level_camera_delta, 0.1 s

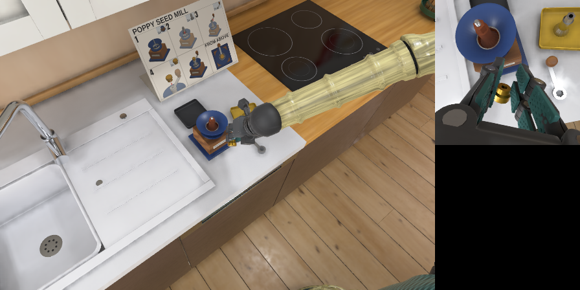R 57 774 547, -31 86 41, 95 29 12, 22. Camera 908, 0 84 54, 100 0 0

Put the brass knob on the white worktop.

R516532490473529496478
